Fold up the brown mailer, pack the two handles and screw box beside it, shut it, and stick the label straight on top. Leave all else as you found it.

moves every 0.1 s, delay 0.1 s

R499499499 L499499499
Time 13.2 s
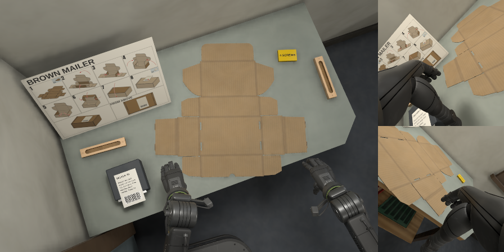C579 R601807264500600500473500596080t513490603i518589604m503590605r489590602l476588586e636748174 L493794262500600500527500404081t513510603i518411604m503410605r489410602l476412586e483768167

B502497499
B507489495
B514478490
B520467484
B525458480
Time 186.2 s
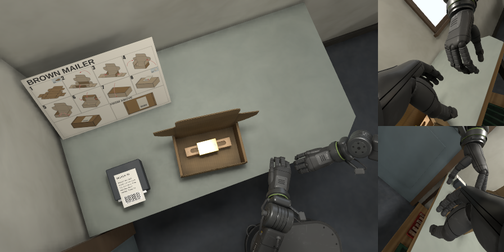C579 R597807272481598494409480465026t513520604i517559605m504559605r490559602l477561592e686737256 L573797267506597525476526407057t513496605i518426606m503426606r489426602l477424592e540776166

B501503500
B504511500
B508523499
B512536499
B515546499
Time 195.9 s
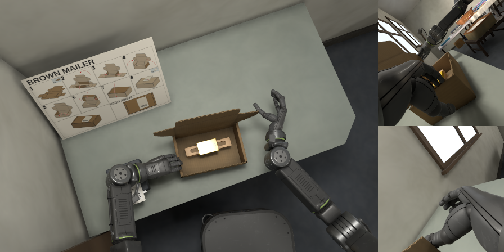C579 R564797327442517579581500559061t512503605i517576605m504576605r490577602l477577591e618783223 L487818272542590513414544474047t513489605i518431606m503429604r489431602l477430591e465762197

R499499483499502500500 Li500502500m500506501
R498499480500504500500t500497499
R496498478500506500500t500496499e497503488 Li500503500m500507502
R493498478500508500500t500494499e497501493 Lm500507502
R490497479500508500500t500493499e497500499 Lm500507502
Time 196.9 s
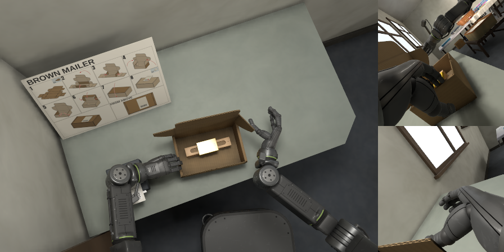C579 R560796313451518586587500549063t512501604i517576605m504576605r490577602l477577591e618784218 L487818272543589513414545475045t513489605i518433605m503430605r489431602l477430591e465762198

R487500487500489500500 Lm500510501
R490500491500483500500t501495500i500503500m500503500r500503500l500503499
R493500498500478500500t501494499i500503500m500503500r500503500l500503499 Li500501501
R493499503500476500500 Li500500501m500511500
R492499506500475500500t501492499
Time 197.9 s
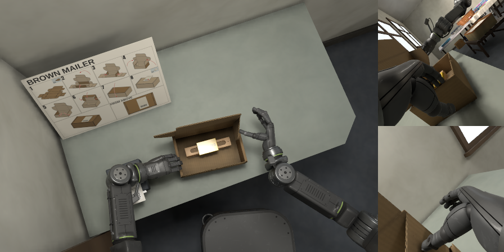C579 R549796309416518551552500586074t513494604i518581605m504580605r490581602l477582589e634782225 L487818272543589513414545475045t513489605i518433606m503431606r489431602l477430591e465762198

R487500504500476500500t501500499 Lm500512500
R486500504500476500500 Li500499500m500512499
R485500503500476500500t501501499
R484500503500478500500t500504500i500498500m500499500r500499500l500499501 Lm500513499
R484500501500481500500t500508501m500498500
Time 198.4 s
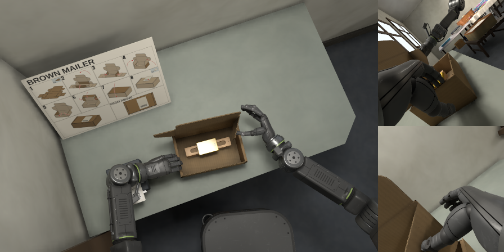C579 R543795310403517519520500598073t513495603i518581605m504580605r490581602l477582589e639777234 L487818272543590513414545475045t513489605i518432605m503431605r489431602l477430591e465762198

R484500500500485500500t500513502i500495501m500496500r500496500l500497501
R487500499500490499500t500522501i500490501m500493500
R489500499500494499500t500522499i500489500m500493500r500495500l500496502
R491500499t501527495i500485499m500491499 Lm501513499
R493501499t500519495i500487498m500490499r500495500l500495501
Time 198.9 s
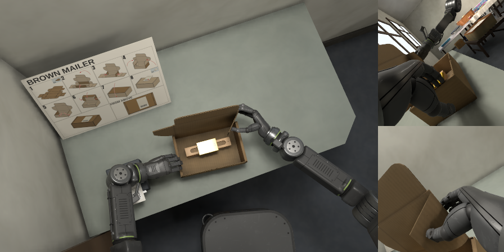C579 R537795309402517498498500600039t514518605i517569606m504573605r490576602l477577591e635775239 L487818272543590513414545475045t513489605i518432605m503431605r489431602l477430591e465762198

R494500499t498484500i500504499m500500501 Lm501514499
R494500499t498479502i500504500m500499501r500493500l499496500
R494500499t498476501i500506500m500502500r500497500l500498500
R494500499500502500500t500488500i500499500m500497500r500496500l500496500
R494500500t500495500i500498500m500498500 Li500501500
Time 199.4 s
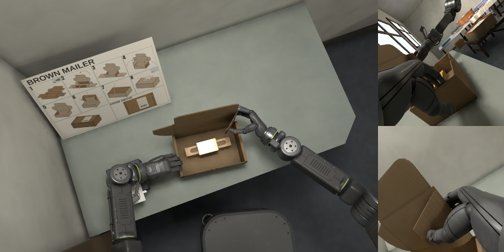C579 R535795309402518498498500600047t512508604i518568605m504568605r490569602l477571592e634775239 L487818272543590513414545475045t513489605i518432605m504431605r489431602l477430591e465762198

R494500500500503500500t501496500m500498500r500497500
R493500501500503500500t501504501r500494500l500495500 Li500501499m500515499
R493500501500504500500t501511501i500497500m500498500l500495500
R494500502
R494500502500503500500t501509500i500497500l500498500
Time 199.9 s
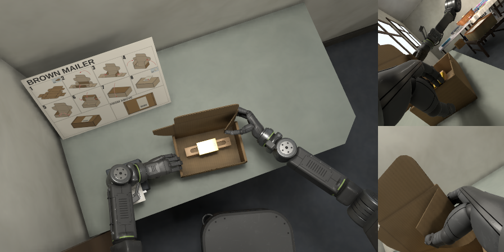C579 R533795309402517502502500600048t512505605i518566605m504565605r490563602l477565592e631775239 L487818272543589513414545475044t513489605i518433605m504431605r489431602l477430591e465762198

R495500500500503500500t500507499i500497499m500498499r500498500l500497500 Li500499501
R496500497500504500500t500507499i500495499m500496499r500496500l500496500
R496500495t500507499i500495499r500495500l500496500
R496501495500503500500i500495500m500496500r500496500l500499500 Lm500516498
R496501497t501507499i500496500m500496500r500497500l500499500
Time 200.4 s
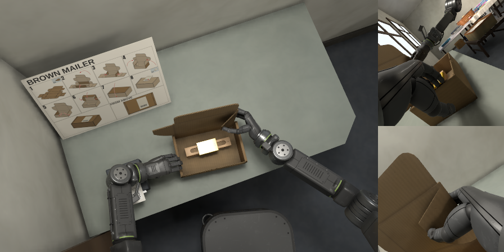C579 R531795309402517506506500600032t512515604i517559604m504561604r490558602l477560592e630775238 L487818272543589513414545475045t513489605i518432606m504431605r489431602l477430591e465762198

R497501500t502508499i500496500m500496500r500497500l500499500
R498500503t502509499i500496500m500496500r500497500l500498500
R499500504t501509499i500495500m500496500r500496500l500498500
Rt500510499i500494499m500496500r500496500
Rt500510498i500493498m500495499r500496500
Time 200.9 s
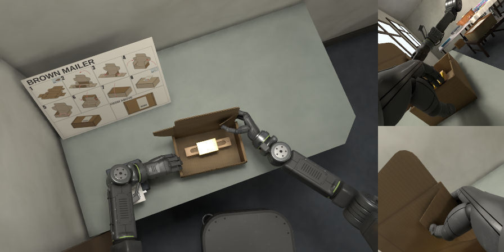C579 R530796309402517508508500600018t513522604i517553605m504554604r490553602l477559592e629776238 L487818272543589513414545475044t513489605i518432606m503432605r489431602l477430591e465762198

Rt500511497i500493498m500495499r500495499l500499500
Rt501510497i500493498m500495499r500494499
Rt501509497i500493498r500495498
Rt501510497i499493498m500496499r501495498l500499500
Rt501512496i499492498m500496499
R499500500t501513496m500496499l500499500
R498501500t502515495i500491497m500495499l500499500
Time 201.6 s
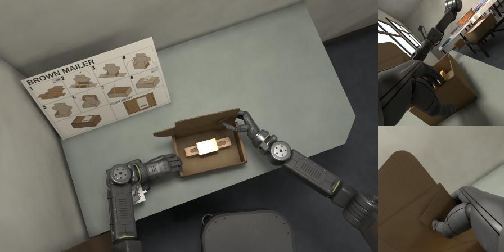C579 R530796310402517508508500600006t513529603i517547604m504548604r490549602l477557592e629776238 L487818272543589513414545475044t513489605i518432606m503432605r489431602l477430591e465762198

Rt502517494i500490496m500494498l500499500
Rt502518493i500489496m500493497r500495498l500499500
Rt502519493i499488496m500493497l500498500 Lm500515499
Rt502520492i499487495m501492497
Rt502521491
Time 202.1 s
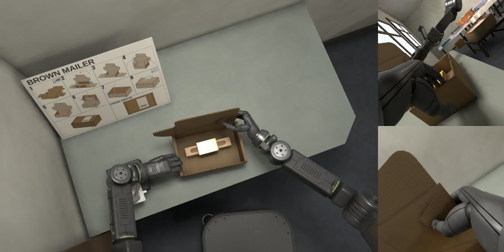C579 R530796310402517508508500600005t513529603i518546605m503547605r489549602l477555592e628776238 L487818272543590513414545475044t513489605i518432606m503433605r489431602l477430591e465762198

Rt502523490i499486494m501492496r501494498l500498500
L500501499
Rt502525489i497486493m500491495 L500489498498499503500e486485494
Rt502526488i497486493l500498500 L496482498498496500500t500506500i500495500m501507500r500495500l500495500e482480491
Rt503527487i499485492m500491495r500494497 L489481498497491494500t500509500i500492500m501501500r500492500l500494500
L483485499497486488500m500485501
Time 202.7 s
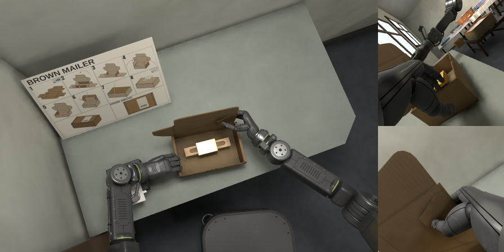C579 R530796310402517507507500600004t513529603i517546605m504547604r490547602l477553592e628776238 L487815272541590513414543473041t513490605i518431606m503443605r489430603l477428591e462759196

Ri498484492m500490495l500498500 L480490500497483485500m500486501
L478492501497482484500m500487500l500498499
L478493501496482484500m500493499
L478494501496482484500
Rt502527487l500498500 L478494501497483484500
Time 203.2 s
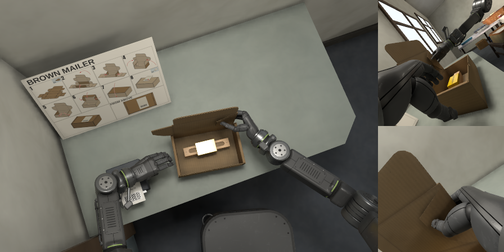C579 R529796310402517507507500600004t513529603i516546604m505547604r489547602l477550592e628776238 L478810272556580520434558452061t513498605i518424606m504424605r489424602l477422591e462759192

L478494501497483484500
L479493501497482484500
Rm499489494l501497499 L479493501496482484500
L479493501496482484500
L479493501497482484500
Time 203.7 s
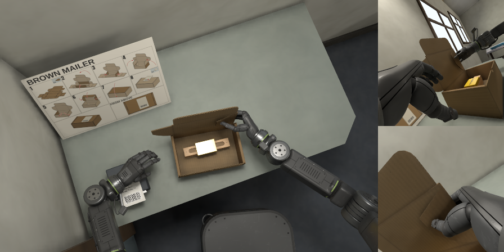C579 R529796310402517507507500600004t513529603i516546604m505546604r489547602l477550592e628776238 L470807273566568531460567437062t513498605i518424606m504424605r489423602l477422590e464761190

L480494501497482484500
L481494502497482484500e510510494
L482494503497483484500e513513494
Rt501526487l500499500 L484495504497483484500e515514494
L486494505497483484500e517516492
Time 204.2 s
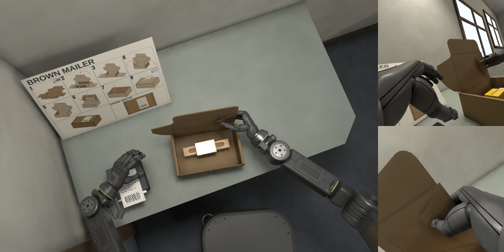C579 R530796310402517507507500600004t513529603i516546604m505546604r489547601l477549592e628776238 L461804275571554546494569428062t513498605i518424606m504424605r489423602l477422590e467765187

L488494507496482484500e518516492
L490495508496482484500e521517492
L493495510496482484500e522517493
Rt500526488m499489493 L495496511497482484500e524518494
L497495513497482484500e526518495
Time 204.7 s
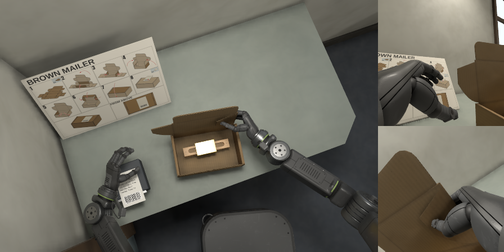C579 R530796310402517507507500600004t513529603i516546604m505546604r489547601l477549592e628776238 L456802279568541560527562427062t513498605i518424606m504424605r489423602l477422590e474771184

L499495514497482484500e528518497
L501495516497482484500e527516498
L503496517497482484500
L505497518497482484500
L506497519497482484500
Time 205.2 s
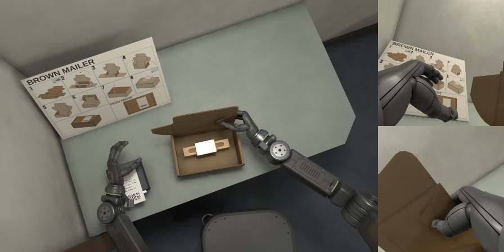C579 R529796310402517507507499600004t513529603i516546604m501546604r489546601l476549592e628776238 L455800286558528576561547436062t513498605i518424606m504424605r489423602l477422590e486779182

L508497520497482484500
L508496521496482484500
L508496521496482485500
L508496521496482485500
Rt500526488r501496499l500498499 L508496521497482484500
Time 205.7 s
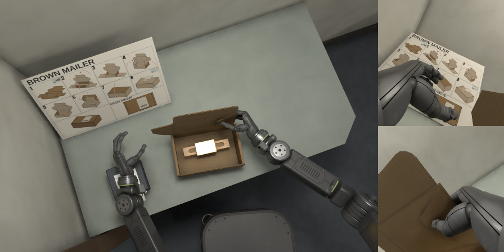C579 R529796310402517507507499600004t513529603i516546604m501546604r489546601l476549592e628776238 L457799295543521588584528453062t513498605i518424606m504424605r489423602l477422590e494782183

L508496521497482484500
L508496521497482484500
L508496520496482484500
L507497517497485487500
L505497510498491492500
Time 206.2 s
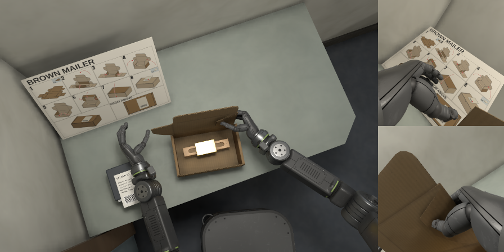C579 R529796310402517507507499600004t513529603i516546604m501546604r490546602l476548591e628776238 L459798304525517595596507473062t513498605i518424606m504424605r489423602l477422590e497783187

Rt499526488i501485493m503488493r501495498l500499500 L503499504
hold
hold
Ri503483492l501498500
L501499500
L502499505500503500500
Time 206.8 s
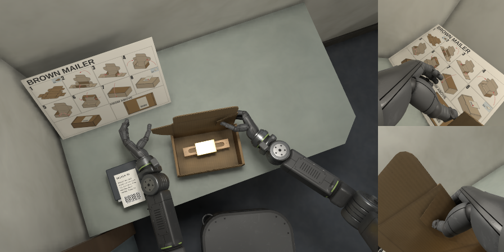C579 R529795310402517507507499600004t512529603i515546604m501545604r490546602l476548592e628776238 L460797306519518597598500481062t513498605i518424606m504424605r489423602l477422590e497784189

Rt499526488i501485493m503488492l500497499 L504499510500505500500
L506499509500505500500
Ri499487494 L507500503
Ri496491496m499489493 L507498493
L507498485
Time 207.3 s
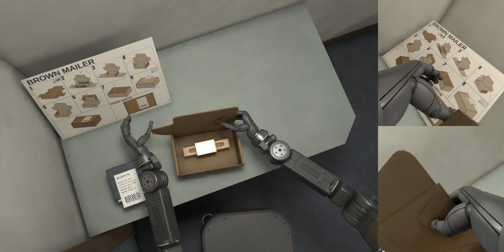C579 R530796310402517507507500600004t513528604i518545604m506545603r490546602l476547592e628776238 L461797309523518596597500476061t513498605i518424606m504424605r489423602l477422590e495783191

Ri499487494l501497500 L509497481500499500500
L510497480500496500500e517506483
L512497481500494500500
L514496482500492500500t501504499
Rm500488492r500496498l501496499 L517496484500492500500t501505499e527506488
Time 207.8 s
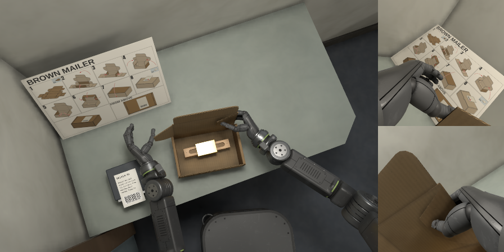C579 R530796310402517507507499600004t512529604i518546604m504545603r490546602l476547592e628776238 L464797302520518596598500480058t512494605i518424606m504424605r489423602l477422590e498784184

L518496485501493500500t501506499e523504489
L514497489501495500500e515502492
Lt501504499
Rt499526488l503496498
hold
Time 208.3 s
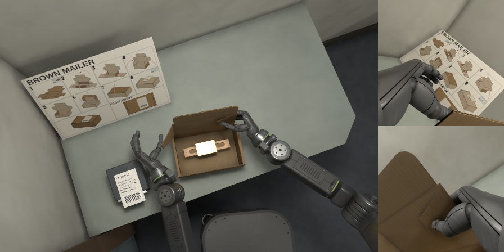C579 R530796310402517507507499600004t512528604i518546604m502545603r490546602l476547592e628776238 L469795297513517598599500487062t513499604i518424606m504424605r489423602l477422590e506785180

hold
hold
Rl502497499 L508498495500499500500t500501500e503500496
L514497492500498500500e503500491
L515497491t500501501e502499490
L512498492t500501501e498499492
